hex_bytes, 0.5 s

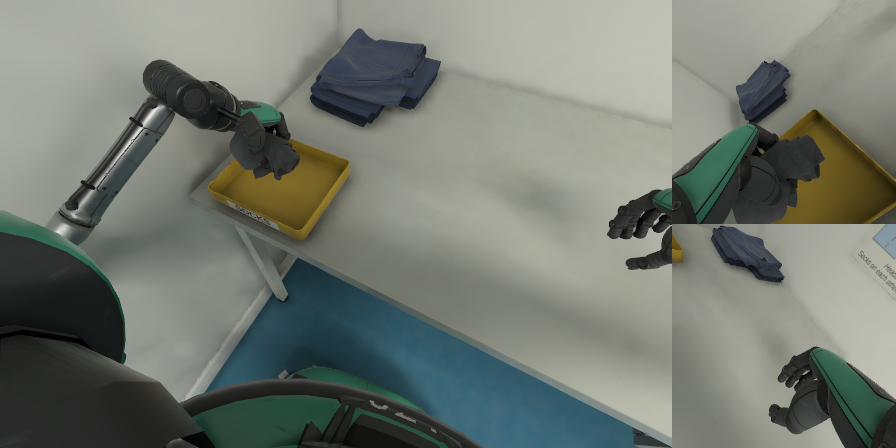R 400 390 206, 0 100 0, 8 0 100, 33, tips 15 23 124, 21 70 126, 4 71 125, -13 71 122, -28 73 109. L -136 415 427, 0 100 0, -56 0 -83, 21, tips 15 -28 124, 21 -64 125, 4 -65 125, -13 -59 122, -28 -61 109. Base. Head 20 52. Camera 1307, -3 84 54, 100 3 0

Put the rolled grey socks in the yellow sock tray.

800800800800800800A938008008008008008008008008008008008008008008007E984C9C27FE8027BCCAD800800800800800800800800800800800800800800800800800800800800
